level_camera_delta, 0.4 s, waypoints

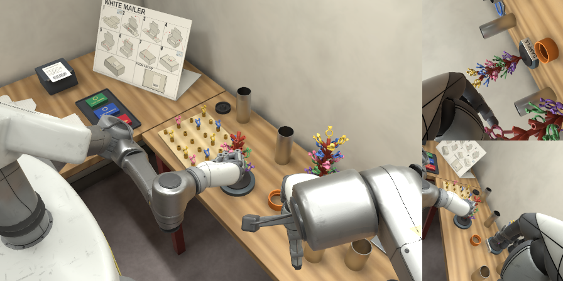R 114 572 362, 0 100 0, 10 0 99, 104, tips 9 -10 133, 25 112 135, 7 113 135, -11 113 131. L 29 769 708, 19 26 95, -98 2 19, 8, tips 16 -33 134, 17 -66 135, 7 -48 70, -11 -46 62. Base. Camera 960, -2 71 71, 100 3 0

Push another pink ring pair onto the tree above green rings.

R500500500500500500500t500500500i500500500r500500500 L506531518500501500492t501494498i501507498m500500500r500500500 B500500500
